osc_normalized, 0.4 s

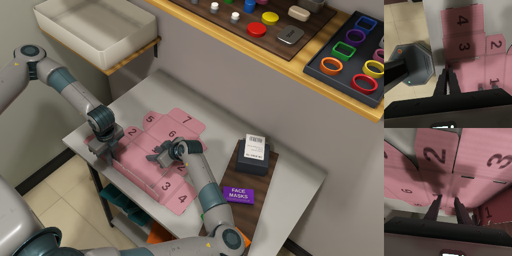R 606 5 27, -1 68 -74, -100 -2 0, 41. L 470 98 44, 0 1 -100, 100 2 1, 7. Base. Camera 88 -530 1142, 51 35 -78, 62 -78 6

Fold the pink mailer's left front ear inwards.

[0.171, -0.026, -0.088, -0.077, 0.000, 0.005, 0.36, 0.001, 0.007, 0.025, -0.005, 0.006, 0.000, 1.00, 0.001, -0.002, 0.000]
